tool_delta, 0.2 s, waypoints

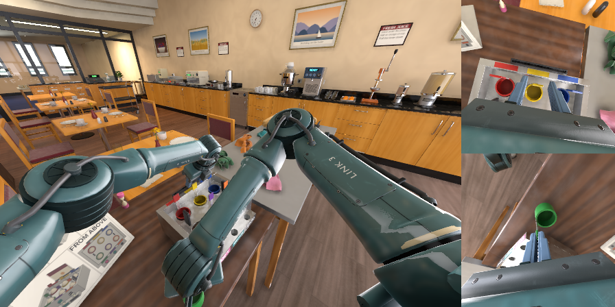R -79 474 179, -6 96 26, -97 1 -24, 3. L -146 395 477, -39 87 30, 63 1 78, 42. Base. Camera 584, 0 49 87, 100 0 0

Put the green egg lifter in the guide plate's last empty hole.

R500500500500500500497 L528472464502498497500 B500500500
